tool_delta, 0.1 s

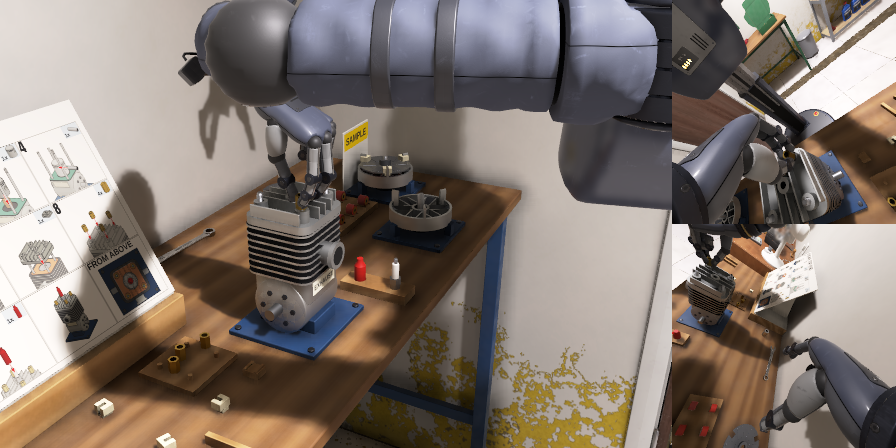R -113 288 1238, 0 100 0, -69 0 -73, 96, tips 15 -12 123, 24 104 125, 7 106 125, -10 40 66, -21 39 59. L -50 362 872, 0 100 1, -88 0 47, 3, tips 15 -37 123, 25 -56 125, 6 -53 125, -10 -43 56, -22 -42 51. Base. Camera 1380, -1 42 91, 100 1 0

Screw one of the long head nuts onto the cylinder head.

R500501499t500500500i500502499m500500500r500500500l500500500 L500500500500501538497t499490497i497507498m500504498r500501500l501501501 B500500500
